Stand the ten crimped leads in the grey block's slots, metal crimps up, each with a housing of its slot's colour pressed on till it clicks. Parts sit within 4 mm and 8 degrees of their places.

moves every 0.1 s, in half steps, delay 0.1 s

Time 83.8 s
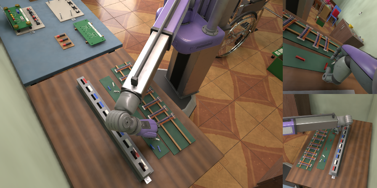C554 R518692340504600501596495527010t518527604i518569605m507536587r491532578l482532570e500641351

R501526503500502500500
R501520503
R501514503
hold
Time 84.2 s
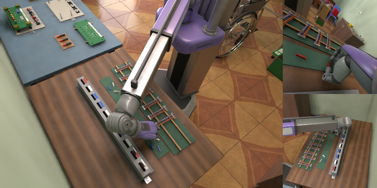C554 R518697340504600502597495525010t518527604i518569605m507536587r491532578l482532570e500644352

R499502502
hold
R499498502t500504500i500496500
Rt500501499i500499499
Rt500503498i501497498m500499497r500499497l501500498
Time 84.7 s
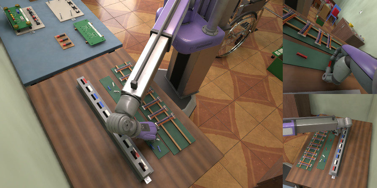C554 R518698340504600502597495525009t518528604i518568605m507536587r491532578l482532570e500646352

Rt500501500i501497500m499500500r500499500l501500500
Rt500499500i500499500
Rt500501500i500498500m500500498r500499498l501500499
Rt500503499i500497499m501498496r501499496l501499497
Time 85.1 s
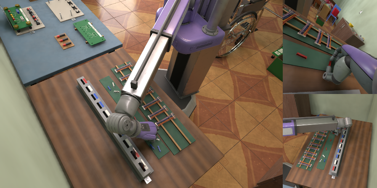C554 R518698340504600502597495525006t518529604i518565605m506536586r491531578l482532570e500645352

R499496502m501498496l502499496
Rt500503499i500497499m500498496r500499496l502499496
Rt500503499m500499496r500499496l501500497
Rm500499496r500499496l501500498
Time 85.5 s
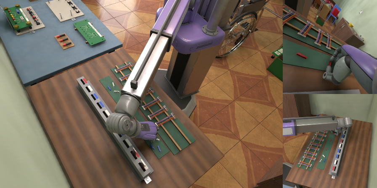C554 R518698340504600502597495525004t518530604i518565605m507534582r492530574l483531566e499645352

Ri501496499m500500497r500499496l500500498
hold
Rt500504498i501495498m500500498r500500497
R501494503t500507497i501492496m500500497r500500497l501501499
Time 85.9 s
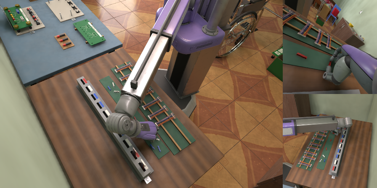C554 R518698340504600502597495525004t518530604i518565605m507533577r492529570l483530562e499645352

R501488503498502499500t500508497m500499496r500500496l501500498
R500472500498506499500i502491496m500499496r500499496l501500497
R498456499496512499500i502491496m500500496r500500496l501500497
R497442495492524497500t501508496m500500497
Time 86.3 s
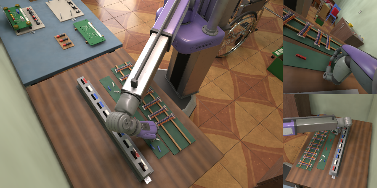C554 R518696340505600501597495525003t517530604i518565605m507533574r492529568l483531560e499643352

R496438492488534498500i501492496r500500497
R494438485486540497500i501493496
R491442482486540497500t500507497
R489446477486542497500i501493497
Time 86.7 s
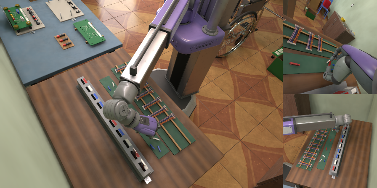C554 R518685337505600494600495505003t518530604i519564605m507533570r493528565l483531557e498634359

R489450475485542499500r499501498
R489452471485540501500
R487458468487540502500
R487464468486540504500t500506497i500494497m500500499
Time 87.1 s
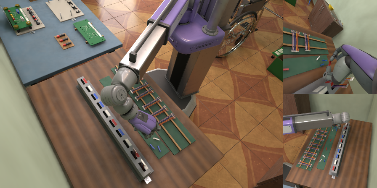C554 R515675332503599484597494478003t518530604i519565605m507532570r492529564l483531557e497626366

R485468468486540504500
R485472468485542506500
R486476466485542506500
R485482468487540508500
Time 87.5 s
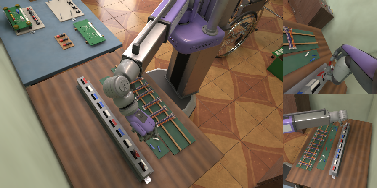C554 R512669325495597476588493453003t518530604i518565605m507532570r492529564l483531557e499621370

R485486470487540508500
R484492472487540508500
R484498473489540509500
R484504478490540511500
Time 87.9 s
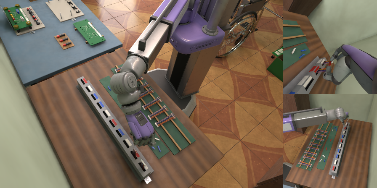C554 R509666318483594471572492432003t518530604i518565605m507532570r492529564l483531557e504620372

R487506483490536511500
R492504491493524508500
hold
hold
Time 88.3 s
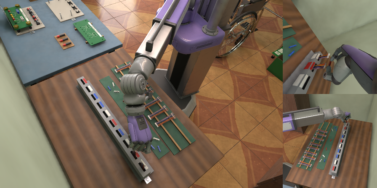C554 R505667314471591471555491417003t518530604i518565605m507532570r492529564l483531557e511622374

hold
hold
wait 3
R503502505497498508500
R504508506493496515500
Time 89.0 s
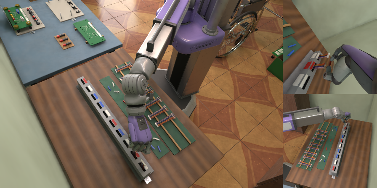C554 R505667314470591471555491417003t518530604i518565605m507532570r492529564l483531557e511622374

R506510506491494520500
R504512506489494521500
R503512505485496527500
R501514504480498529500
